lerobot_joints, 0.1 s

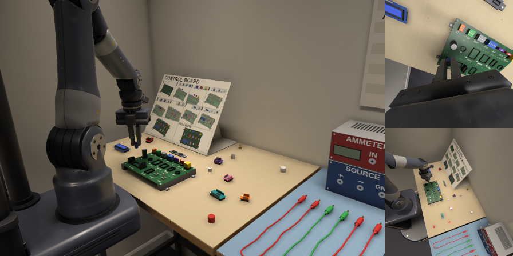R joints -32 18 114 1 48 -10, 327 167 943, 0 1 -100, 66 -75 -1, 11. Torso joints 501. Base. Camera -193 -690 1315, 65 69 -32, 72 -69 -4
{"j1.pos": -31.6, "j2.pos": 17.8, "j3.pos": 113.8, "j4.pos": 0.6, "j5.pos": 48.2, "j6.pos": -10.4, "grip.pos": 10, "t1.pos": 500.7, "forward.pos": 0.0, "left.pos": 0.0, "turn_left.pos": 0.0}

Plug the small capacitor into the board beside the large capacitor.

{"j1.pos": -27.6, "j2.pos": 19.2, "j3.pos": 112.9, "j4.pos": 0.2, "j5.pos": 48.0, "j6.pos": -35.0, "grip.pos": 0, "t1.pos": 500.6, "forward.pos": -0.1, "left.pos": -0.1, "turn_left.pos": 0.0}
